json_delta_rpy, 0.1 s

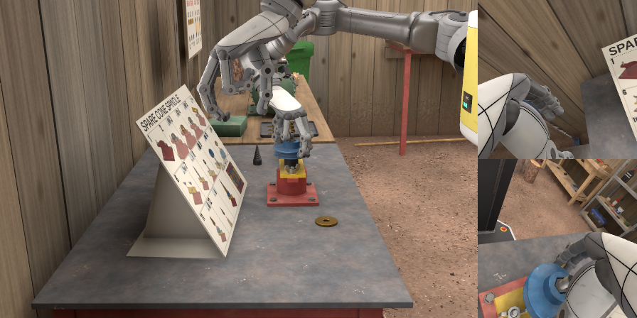R 522 -85 123, 0 0 -100, -58 81 0, 75, tips 11 5 134, 27 96 136, 7 96 135, -12 47 60. L 624 332 306, 0 0 -100, -94 -34 0, 54, tips 13 -16 134, 25 -86 136, 7 -86 135, -11 -44 72. Base. Camera 593 1168 474, 4 -96 -29, -100 -3 -3

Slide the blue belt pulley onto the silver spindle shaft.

{"right": {"grip": 0.76, "thumb": {"thumb_x": -0.4, "thumb_y": -1.9, "thumb_z": -0.2}, "index": {"index_x": 0.0, "index_y": 2.0, "index_z": -0.1}, "middle": {"middle_x": 0.0, "middle_y": 1.9, "middle_z": 0.2}}}
